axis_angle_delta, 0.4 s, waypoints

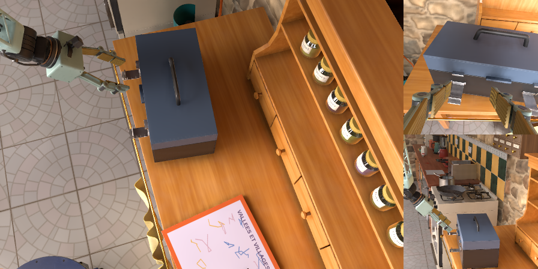R 597 -576 153, -7 -70 -71, -99 11 -1, 92. Camera -147 -578 1358, 35 -15 -92, -30 -95 4

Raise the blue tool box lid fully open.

position: -7.2 -0.5 1.4; rotation: -0.04 0.65 -0.76 0.6
